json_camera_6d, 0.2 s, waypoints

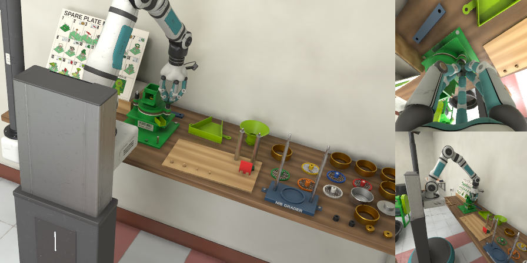R -110 -141 1981, -18 82 54, -31 48 -82, 19, tips 0 -15 146, 21 -2 149, 12 14 148, -9 17 148, -17 -8 147. Base. Camera 1119, 13 -84 -53
{"arm": {"position": [-0.110, -0.141, 1.981], "rotation": [0.931, 0.322, -0.171, -0.315, 0.476, -0.821], "gripper": 0.019, "thumb": [0.000, -0.015, 0.146], "index": [0.021, -0.002, 0.149], "middle": [0.012, 0.014, 0.148], "ring": [-0.009, 0.017, 0.148], "little": [-0.017, -0.008, 0.147]}, "base": [0.000, 0.000, 0.000]}

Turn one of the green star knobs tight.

{"arm": {"position": [-0.110, -0.142, 1.980], "rotation": [0.930, 0.324, -0.175, -0.320, 0.475, -0.820], "gripper": 0.019, "thumb": [0.000, -0.015, 0.147], "index": [0.015, -0.005, 0.147], "middle": [0.013, 0.016, 0.149], "ring": [-0.009, 0.014, 0.147], "little": [-0.016, -0.006, 0.147]}, "base": [0.000, 0.000, 0.000]}
